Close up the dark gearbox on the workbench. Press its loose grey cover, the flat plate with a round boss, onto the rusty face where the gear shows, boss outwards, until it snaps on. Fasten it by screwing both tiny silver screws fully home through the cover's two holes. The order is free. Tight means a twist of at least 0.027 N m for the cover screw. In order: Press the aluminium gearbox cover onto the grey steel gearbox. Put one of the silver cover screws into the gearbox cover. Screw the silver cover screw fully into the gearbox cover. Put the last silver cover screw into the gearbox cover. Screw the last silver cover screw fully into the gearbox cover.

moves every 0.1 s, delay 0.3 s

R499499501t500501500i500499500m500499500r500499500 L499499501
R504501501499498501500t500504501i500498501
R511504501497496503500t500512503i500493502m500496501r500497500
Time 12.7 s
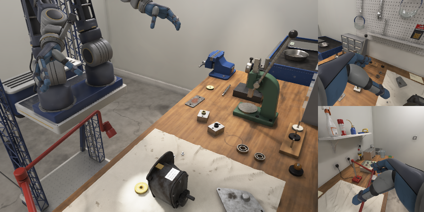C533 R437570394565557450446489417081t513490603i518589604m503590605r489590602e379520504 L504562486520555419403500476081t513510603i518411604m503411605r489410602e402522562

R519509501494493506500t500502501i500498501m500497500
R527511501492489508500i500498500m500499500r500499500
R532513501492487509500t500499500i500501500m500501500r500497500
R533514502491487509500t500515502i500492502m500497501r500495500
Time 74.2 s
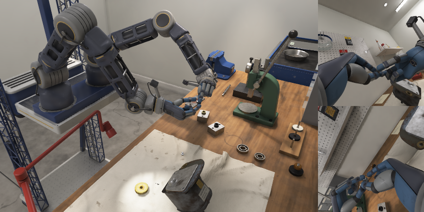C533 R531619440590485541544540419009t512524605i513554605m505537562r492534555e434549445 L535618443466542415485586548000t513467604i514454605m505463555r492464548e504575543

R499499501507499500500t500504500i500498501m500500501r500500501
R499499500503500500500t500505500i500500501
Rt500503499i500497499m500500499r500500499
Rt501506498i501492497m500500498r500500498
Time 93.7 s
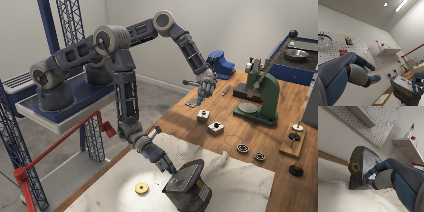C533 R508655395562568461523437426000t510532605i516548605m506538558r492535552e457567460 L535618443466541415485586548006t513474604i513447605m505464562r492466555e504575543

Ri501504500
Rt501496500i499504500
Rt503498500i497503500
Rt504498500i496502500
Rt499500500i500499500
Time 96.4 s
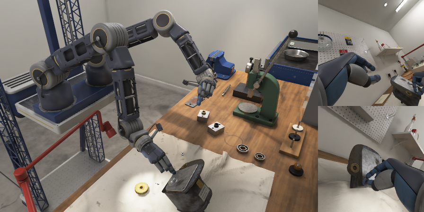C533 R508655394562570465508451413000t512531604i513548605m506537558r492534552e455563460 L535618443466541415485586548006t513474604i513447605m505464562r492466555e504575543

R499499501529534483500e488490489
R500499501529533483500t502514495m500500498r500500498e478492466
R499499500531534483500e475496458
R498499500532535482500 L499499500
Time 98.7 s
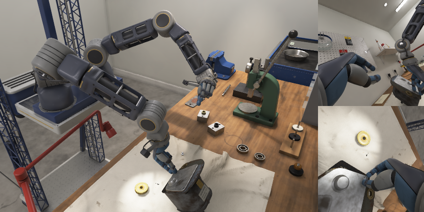C533 R508655394562570465456568559005t513528605i513553606m506538553r492536547e423569420 L535618443466542415485586548006t513474604i513447605m505464562r492466555e504575543

Rm500499504r500499505
R499499500499499501500m500498504r500499504
R499500501489487506500m500499503r500499504
R500500501475472514500m500499503
R500499501468464518500t499499500
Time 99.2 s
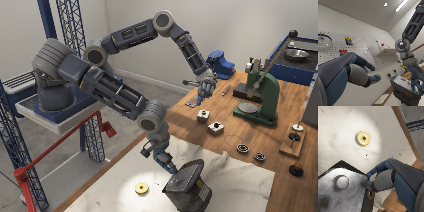C533 R508655394562570465456568559006t513527605i513553606m506537558r492535552e423569420 L535618443466542415485586548006t513474604i513447605m505464562r492466555e504575543

R500499501466462519500
R499499501466462519500m499501501e522488528
R499499501466462519500
R499499500466462519500
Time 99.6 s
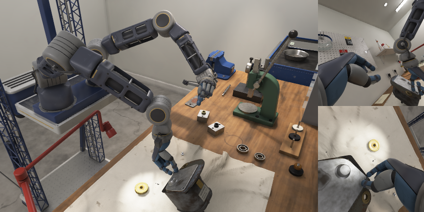C533 R508655394562570465427568508005t514527604i513553606m506535561r492534555e433563431 L535618443466542415485586548006t513474604i513447605m505464562r492466555e504575543

R499498501466462519500m500501501
R499499500467463518500
R500498499467463518500i500498499e512503512
R500497499466462518500
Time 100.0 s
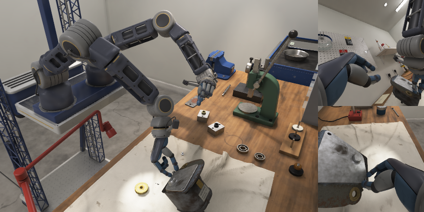C533 R508655395562571466429531436007t513526604i513554606m505536561r492534555e441559443 L535618443466541415485586548006t513474604i513447605m505464562r492466555e504575543

R500498501466462519500
R500500501467462519500
R500500501468463518500
R500500501478474511500
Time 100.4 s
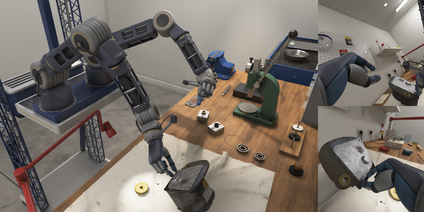C533 R508655394562570465476475406006t512526605i513552605m505537562r492534555e446560447 L535618443466542415485586548006t513474604i513447605m505464562r492466555e504575543

R500500502491489504500
hold
R499499500t500504500i500501501
Rt500505500i500501500
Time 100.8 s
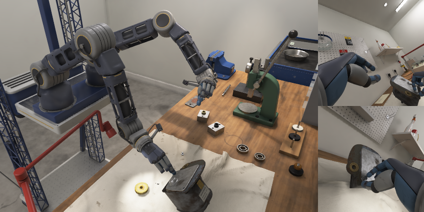C533 R508655395562570465524441423007t512525605i513552605m505537562r492534555e447564445 L535618443466542415485586548006t513474604i513447605m505464562r492466555e504575543

Rt500505500i500501500
Rt500505500
Rt500505500
Rt500501499i500499500
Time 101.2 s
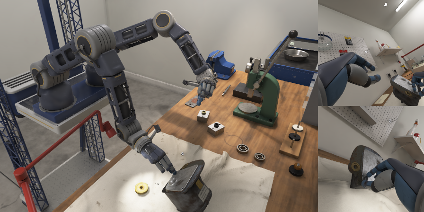C533 R508655395562570465525440424004t512529605i513553605m505537562r492534555e447564445 L535618443466542415485586548006t513474604i513447605m505464562r492466555e504575543

Rt501505498i501495499m500500499
Rt501509496i501491497m500500497r500500498
R499499500501501500500i501492498
R499498500511513494500t501506498i500495499m500500497r500500497
R500498500524528486500m500500497
R500498501532536482500t502507498i501496499r500500498
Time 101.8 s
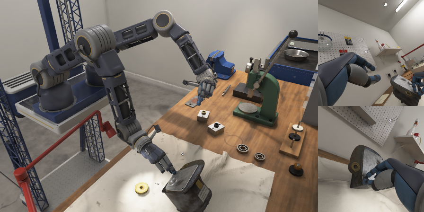C533 R508655394562570465524441423000t512532604i513551605m505537561r492534554e447564445 L535618443466542415485586548006t513474604i513447605m505464562r492466555e504575543

R500498501534538481500t503509497i501495498m500500497r500500498e493491500
R500498500533538481500t503511497i501495498r500500498
R499498500533538481500t504512496i501494498m500500498r500500498
R499497500533539481500t505513496i501494498m500500498r500500498
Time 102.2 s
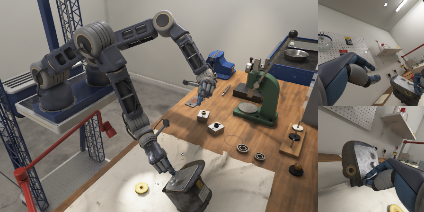C533 R508655395562571466479472406000t511532604i513549605m505537557r492534552e445560447 L535618443466541415485586548006t513474604i513447605m505464562r492466555e504575543

R500497499534539481500m500500498r500501498e485503478
R500498499534538481500t506511496m500500498
R499498498534538481500i501493497r500501499
R500498499534538481500t506509497i501492497m500501499r500501499
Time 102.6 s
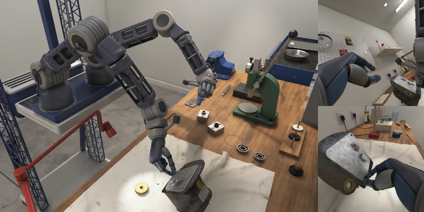C533 R508655395562570465430528434000t510534603i514549604m505537555r492534549e440559441 L535618443466541415485586548006t513474604i513447605m505464562r492466555e504575543

R499498498533538481500
R499498498533538481500
R499499498533537481500t503507497r500501499
R498499498523525487500t501503499i501497499e477517475
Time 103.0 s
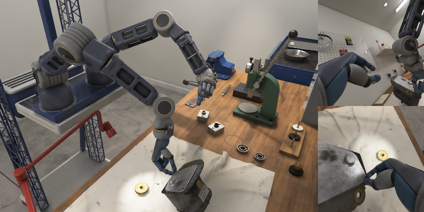C533 R509655395562570465426567503000t512535603i513550604m505538553r492535548e432564429 L535618443466542415485586548006t513474604i513447605m505464562r492466555e504575543

R498500499509510495500t499499500i500501500r500499500
R499500500t500498500i500503500r500499501
hold
hold
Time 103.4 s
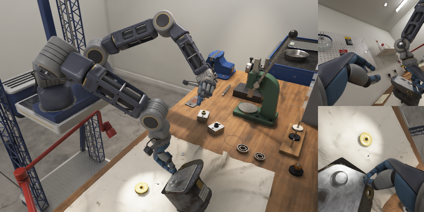C533 R509655394562570465454568557000t512535603i514550604m505538553r492536547e423569420 L535618443466542415485586548006t513474604i513447605m505464562r492466555e504575543

R499500500499499500500i500499500
R499500501489487506500i500497500
R499500501476472514500
R499500501468464518500
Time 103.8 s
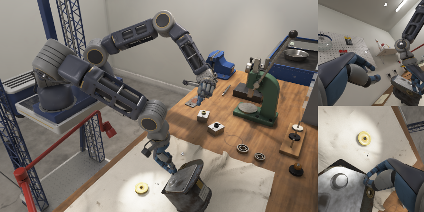C533 R509655394562570465455568557000t511533603i513552604m505538553r492535548e423569420 L534618443466542415485586548006t513474604i513447605m505464562r492466555e504575543

R499499501466463519500
R499499501467463519500
R500499500467463519500i500497499
R500499500467462518500i500496499
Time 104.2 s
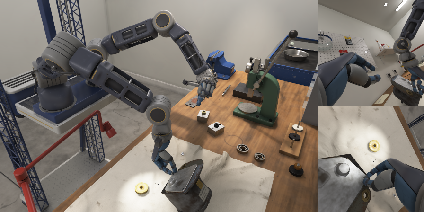C533 R508655395562570465427568506000t513532603i513551605m505538553r492535548e433563430 L535618443466542415485586548006t513474604i513447605m505464562r492466555e504575543

R500498500466462518500t500501500i501496499
R499498499466463518500i501494499e515499518
R500497499466463518500
R500498500467463519500
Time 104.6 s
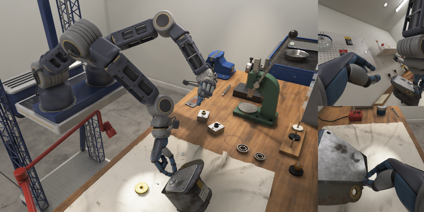C533 R508655395562571466430531436001t512532604i513552605m505538553r492535548e441559443 L535618443466541415485586548006t513474604i513447605m505464562r492466555e504575543

R499500501467462519500i500501500
R500499501467462518500
R501499501468463517500t501502499i500502500
R501499501478475511500t502503499
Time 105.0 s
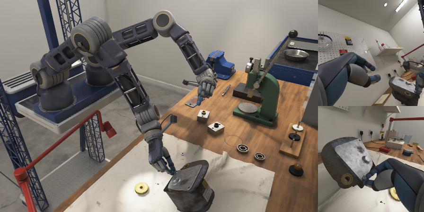C533 R508655394561571465476474406000t511532604i514547604m505538553r492535548e446561447 L535618443466541415485586548006t513474604i513447605m505464562r492466555e504575543

R499500501492490504500
R500499501499498501500
Rt502499500i499502500m500498507r500499506
R500499501t502502500i500498500m500498509r500499507
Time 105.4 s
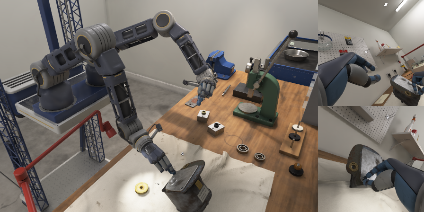C533 R508655394562570465524441423000t511532603i514550605m505538553r492535548e447563445 L535618443466542415485586548006t513474604i513447605m505464562r492466555e504575543

R500499501501501499500t502503499i500497499m500499505r500499504
R500499500511513493500m500501500r500501499e497498499
R499499500524528486500t501504499i500496499m500500497r500500498
R499498500531536482500t502505499r500500498
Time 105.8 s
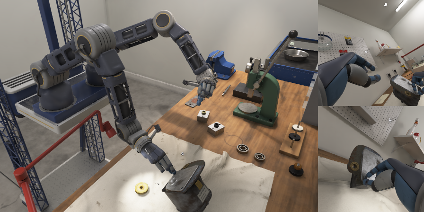C533 R508655395562570465524441423000t512532604i513551605m505536560r492534553e447563446 L535618443466542415485586548006t513474604i513447605m505464562r492466555e504575543

R500498500533538481500m500500497r500500498
R500498500534538481500t502505499
R500499500534538481500i500499500
R500498500534538481500t503505499i501498500e488499485
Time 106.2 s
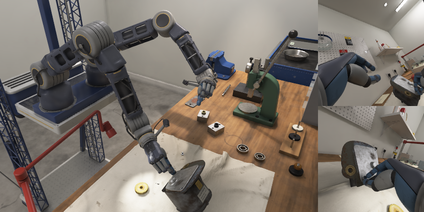C533 R508655394562570465479472406000t511532604i514547604m506536557r492534551e445560447 L535618443466541415485586548006t513474604i513447605m505464562r492466555e504575543

R501498500534538481500t504506498i501497499
R500499499534539481500t504507498i501495498r500501499
R500498498534539481500t504504499i500498499
R500498498533538481500
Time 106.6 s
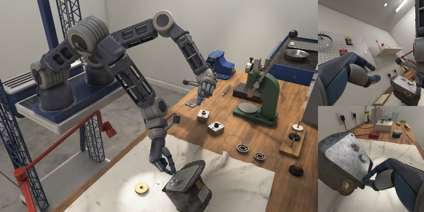C533 R508655395562570465431528434000t509535603i514546604m506537555r492535550e440559441 L535618443466541415485586548006t513474604i513447605m505464562r492466555e504575543

R499499498533538480500m500500501r500500501
R499499497534538480500t505502500
R499499497533537481500e471522465
R500499497523526487500
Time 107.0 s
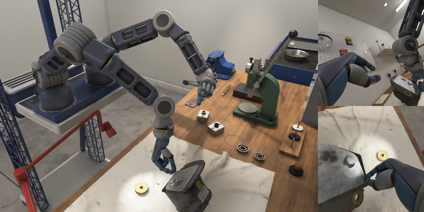C533 R509655395562570465425567502000t508536602i514546604m506537555r492536549e432563429 L535618443466541415485586548006t513474604i513447605m505464562r492466555e504575543

R499499497
hold
hold
R498498499m500500501
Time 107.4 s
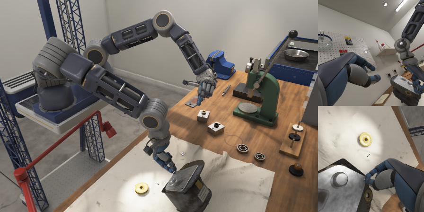C533 R509655395562570466454568557000t508537602i514547604m506537556r492535550e423569420 L535618443466542415485586548006t513474604i513447605m505464562r492466555e504575543

R496496500500501500500t505497501i500501500m500500502r500499502
R494495501t503492502i499504501m500501503r500499504
R494494503t502490502i499506502m500501503r500499504
R495494503m500501503r500499504
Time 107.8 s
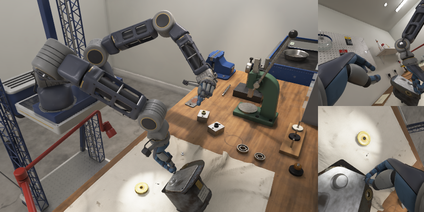C533 R508654395562570465454568557000t511537603i514546604m506537557r492535550e422568420 L535618443466542415485586548006t513474604i513447605m505464562r492466555e504575543

R497495502
R498498502
Rm500499501
hold
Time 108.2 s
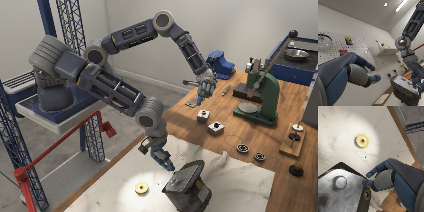C533 R506652395562570465455568557005t513528605i513552606m506538560r492534555e421566420 L535618443466542415485586548006t513474604i513447605m505464562r492466555e504575543

hold
Rt499498500i499502500
Rt499491501i499511501
Rt499478502i499524501
Rt500469500i500532499m500500501
Rt501471497i501527497
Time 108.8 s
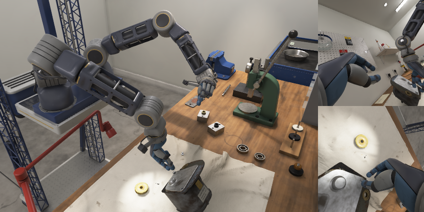C533 R506652396562570465455568557007t513526605i513553606m506537562r492533556e421566420 L535618443466542415485586548006t513474604i513447605m505464562r492466555e504575543

hold
hold
Rt500496499
hold
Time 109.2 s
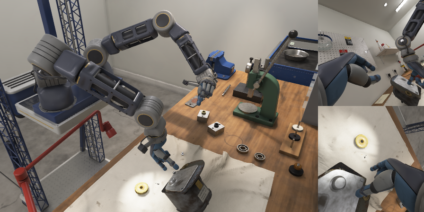C533 R506652396562570465455568557053t513495605i513586605m506537562r492533556e421566420 L535618443466542415485586548006t513474604i513447605m505464562r492466555e504575543

hold
hold
hold
R499499501494496503500t500508501i500493500
R499499501489491506500t500511498i500488494
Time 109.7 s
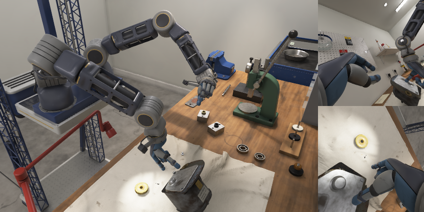C533 R506652396562570465455568557060t513489603i513587604m506537562r492533556e421566420 L535618443466542415485586548006t513474604i513447605m505464562r492466555e504575543

R500498501488489507500t500512495i500487492
R500498500489488507500t500512489i500489487
R500499501489488507500t500511488i500490491
R499500501489488506500t500511491i500490494
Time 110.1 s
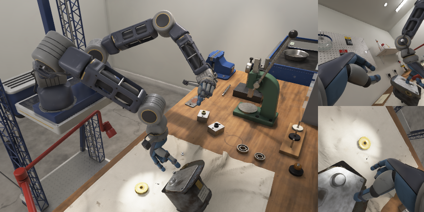C533 R506652396561570463444571543044t513500602i513575601m506537562r492533556e424564424 L535618443466542415485586548006t513474604i513447605m505464562r492466555e504575543

R499500501489488506500t501511495i501490498
R499499501489488507500t501510499i502488500
R500499501489488507500t501511499i501490500
R500499501489487506500t501508500i501495500
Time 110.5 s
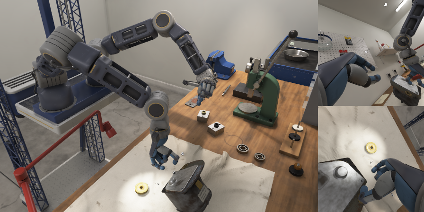C533 R506652396561570463431570520024t513513591i513563591m506537562r492533556e428562428 L535618443466542415485586548006t513474604i513447605m505464562r492466555e504575543

R500499501489487506500i500497500
R499499500489488507500t500502500i500499500
R499500501490488507500t499496499i500496499m500500499r500500499
R499500500490488506500t499498500i500499500m499500500r500501500
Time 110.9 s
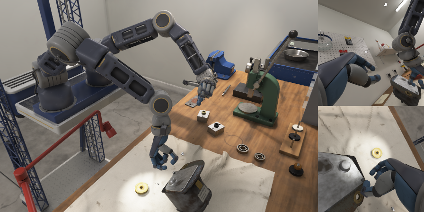C533 R507652396561570463423564494009t515524591i515554592m506537562r492533556e432560433 L535618443466542415485586548006t513474604i513447605m505464562r492466555e504575543

R499500500489488506500t500500499i500498499
R500500500489488506500t501505499i501497499m500500499r500500499
R500500500489488507500t500501500i500500499m500499500r500499500
R500500499489488507500t500503499i500498499m500500499r500500499
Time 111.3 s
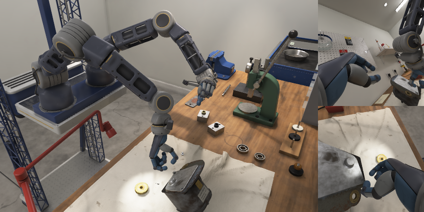C533 R507653396561570463421553470010t514522590i515552591m505537562r492534555e435559437 L535618443466542415485586548006t513474604i513447605m505464562r492466555e504575543

R500501500489488506500t500501501i499502501m500500501r500500501
R500501499489488506500
R501501500490488507500
R501501499490488507500
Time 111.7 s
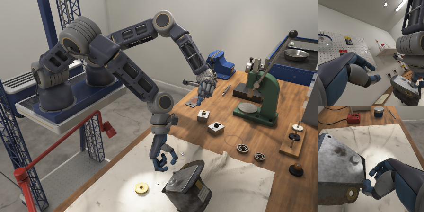C533 R507653395561570463424538448005t514526590i515551590m505537562r492534555e439558441 L535618443466542415485586548006t513474604i513447605m505464562r492466555e504575543

R500501500489487506500i500501500
R500501499489488506500
R501501499489488506500
R501501499489488506500
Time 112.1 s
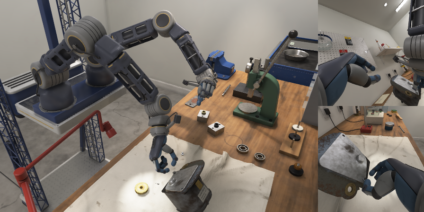C533 R508654395561570463433521429006t514526591i515552592m505537562r492534556e442559444 L535618443466542415485586548006t513474604i513447605m505464562r492466555e504575543

R500501499489488507500
R501501499489488507500
R501502500490487506500
R500501499490488506500e503505498
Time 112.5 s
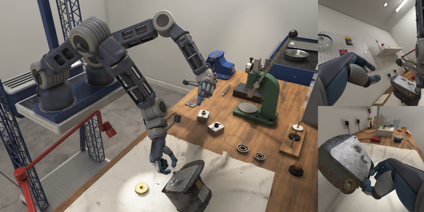C533 R508655394561570463446502416007t514526591i515553591m505537562r492534556e444560446 L535618443466542415485586548006t513474604i513447605m505464562r492466555e504575543

R500501499489488506500
R500501499489488506500
R500500499489488507500
R501500500490488506500
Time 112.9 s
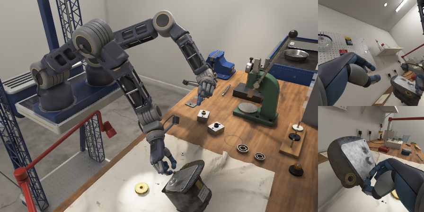C533 R509656394561570463464483408007t514526591i515553591m505537562r492534556e446561446 L535618443466541415485586548006t513474604i513447605m505464562r492466555e504575543

R501501500494493503500
R500501499498498501500
R500501499
R500501499
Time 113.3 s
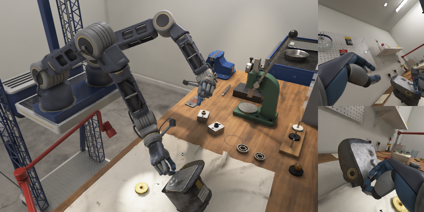C533 R510657394561570463480468407007t514526591i515553591m505537562r492534556e447563446 L535618443466542415485586548006t513474604i513447605m505464562r492466555e504575543

hold
hold
hold
Rt500505500i500495500
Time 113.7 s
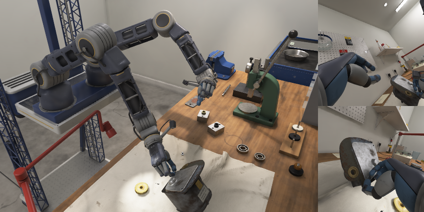C533 R510658393561570463480468407007t514526591i515553591m505537562r492534556e448564446 L535618443466542415485586548006t513474604i513447605m505464562r492466555e504575543

hold
R500499500
Rt500498500i501495500
Rt500499499i500498499
Rt501503497i501496497m500500498r500500498
Rt501508496i501494496m500500497
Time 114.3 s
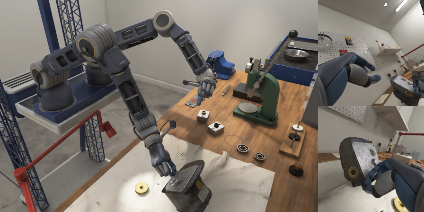C533 R510658393561570463480468407001t514529591i515549592m505537562r492534556e448564446 L535618443466541415485586548006t513474604i513447605m505464562r492466555e504575543

R499499501r500500497
R499499501506507496500t501508497i501493497m500500497
R499499501518520489500m500500497r500500498
R499498501526530484500r500500498
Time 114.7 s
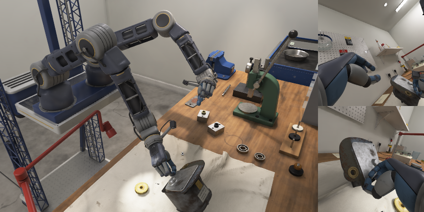C533 R510658393561570463480468407000t515529590i515548591m505537560r492534554e448564446 L535618443466542415485586548006t513474604i513447605m505464562r492466555e504575543

R499498501528533483500m500500497r500500498
R499499501528533483500r500500498e489500485
R499499501528532482500
R499498501528532482500m500500498r500500498
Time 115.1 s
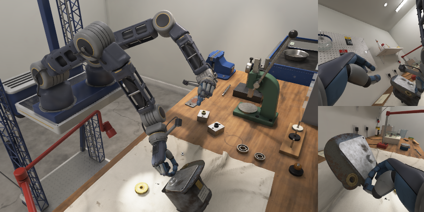C533 R510658393561570463443506418000t514530590i515547591m505537557r492534551e446562445 L535618443466541415485586548006t513474604i513447605m505464562r492466555e504575543

R500498501529533483500
R500498501529533483500
R499498500528532483500m500501498r500501498
R499498500528532482500
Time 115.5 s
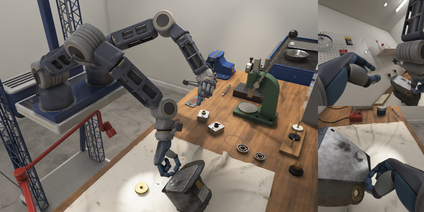C533 R511657393561570462421551467000t514530590i515547591m505537554r492534549e440564436 L535618443466542415485586548006t513474604i513447605m505464562r492466555e504575543

R499498500528532482500
R499497500528532483500
R500497500529532483500r500501499e472519472
R499497500522525486500t501503498i501496498r500501500e473518475
